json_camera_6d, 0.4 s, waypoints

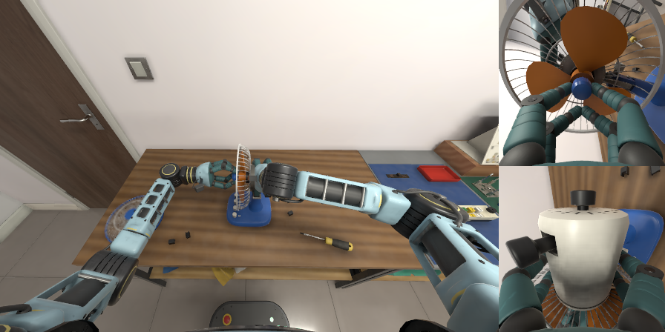R 35 38 575, -13 3 99, -1 100 -3, 81, tips 19 -47 131, 19 50 131, -19 50 132, -19 -47 132. L -51 28 597, 100 -3 6, -1 86 51, 20, tips 19 17 131, 19 -19 131, -19 -6 127, -19 6 127. Base. Head 0 47. Camera 680, 0 -68 -73
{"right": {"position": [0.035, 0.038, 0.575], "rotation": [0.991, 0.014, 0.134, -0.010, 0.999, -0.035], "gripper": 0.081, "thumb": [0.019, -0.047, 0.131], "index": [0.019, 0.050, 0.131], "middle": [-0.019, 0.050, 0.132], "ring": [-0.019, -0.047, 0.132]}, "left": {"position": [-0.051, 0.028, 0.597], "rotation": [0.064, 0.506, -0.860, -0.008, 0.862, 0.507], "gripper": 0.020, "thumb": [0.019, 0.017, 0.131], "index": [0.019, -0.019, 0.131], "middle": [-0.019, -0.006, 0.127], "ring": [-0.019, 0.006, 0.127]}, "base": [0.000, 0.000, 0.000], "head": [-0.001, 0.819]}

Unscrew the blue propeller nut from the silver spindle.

{"right": {"position": [0.035, 0.038, 0.575], "rotation": [0.991, 0.014, 0.134, -0.009, 0.999, -0.034], "gripper": 0.066, "thumb": [0.018, -0.004, 0.122], "index": [0.018, -0.016, 0.108], "middle": [-0.020, -0.014, 0.111], "ring": [-0.020, 0.016, 0.108]}, "left": {"position": [-0.050, 0.046, 0.596], "rotation": [0.085, -0.531, -0.843, -0.022, 0.845, -0.535], "gripper": 0.005, "thumb": [0.019, 0.001, 0.125], "index": [0.019, 0.003, 0.122], "middle": [-0.019, 0.003, 0.123], "ring": [-0.019, -0.002, 0.123]}, "base": [0.000, 0.000, 0.000], "head": [-0.002, 0.819]}
